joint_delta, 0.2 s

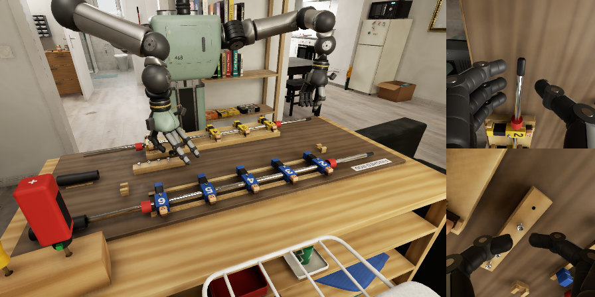R joints 110 30 -120 93 -69 15 111, 574 -196 60, 1 0 -100, 77 64 0, 17, tips 0 -18 129, 23 103 129, 0 17 131, -23 101 131. L joints 128 71 -128 106 -83 15 -59, 461 435 109, 0 -8 -100, 100 -2 0, 34, tips 0 27 145, 23 -25 146, 0 -25 147, -23 -25 146. Torso joints 672. Base. Camera 1250 -247 424, -83 29 -47, 34 94 -2

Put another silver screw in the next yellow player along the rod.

R500501500499500502497501t500500500i500500500m500500500r500502498 L500500500500500500500501t500500500i500499500m500499500r500499500 B500500500
